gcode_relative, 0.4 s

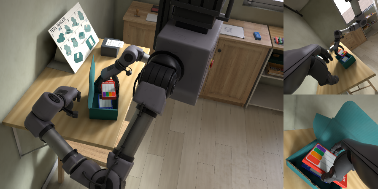R 387 -157 1109, 0 0 -100, 86 51 0, 69, tips 16 3 124, 24 87 125, 5 87 125, -12 42 56, -28 40 51. L 360 212 1304, 6 -34 -94, -17 93 -34, 52, tips 15 -13 124, 23 -80 126, 5 -80 125, -11 -40 66, -27 -38 59. Base. Camera -127 937 2133, 22 -72 -66, -93 -36 10

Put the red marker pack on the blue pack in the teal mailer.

T1 G91 G1 X2.3 Y1.0 Z-9.4 A0.0 B0.0 C0.0 S53.9
T2 G91 G1 X0.0 Y0.0 Z0.0 A0.0 B0.0 C0.0 S51.5
